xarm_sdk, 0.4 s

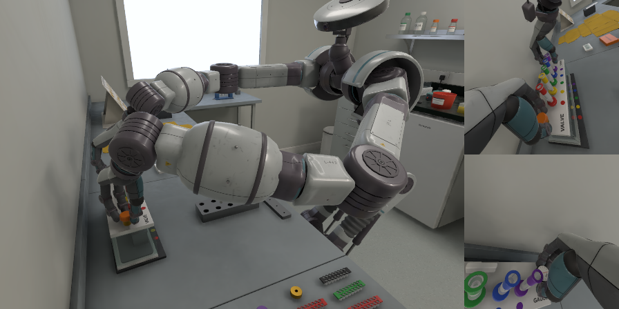R 942 197 147, 2 0 -100, 97 -24 2, 33, tips 14 32 152, 35 83 155, 9 86 155. L 865 437 145, 2 -1 -100, -71 70 -2, 22, tips 28 -37 153, 34 -80 155, 8 -77 154. Base. Camera 704 1021 544, -15 -90 -40, -99 16 1
right.set_servo_cartesian([942.4, 196.9, 146.5, 179.0, -0.1, 76.2])
right.set_gripper_position(234)
right.move_thumb(13.6, 31.6, 152.5)
right.move_index(35.4, 83.2, 154.6)
right.move_middle(9.0, 86.2, 154.7)
left.set_servo_cartesian([865.1, 436.9, 144.5, -179.1, 0.3, -134.4])
left.set_gripper_position(155)
left.move_thumb(28.2, -36.6, 152.5)
left.move_index(34.2, -80.3, 155.0)
left.move_middle(7.6, -77.2, 153.9)
base.move(0.0, 0.0, 0.0)

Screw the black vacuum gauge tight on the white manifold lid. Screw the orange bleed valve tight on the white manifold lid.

right.set_servo_cartesian([942.2, 196.0, 144.8, 179.2, 0.1, 75.8])
right.set_gripper_position(311)
right.move_thumb(16.4, 23.9, 152.5)
right.move_index(34.3, 91.6, 154.6)
right.move_middle(9.5, 92.6, 154.7)
left.set_servo_cartesian([865.1, 436.2, 143.7, -179.2, 0.3, -134.7])
left.set_gripper_position(237)
left.move_thumb(25.0, -28.8, 152.9)
left.move_index(34.2, -86.7, 155.0)
left.move_middle(8.5, -86.8, 153.9)
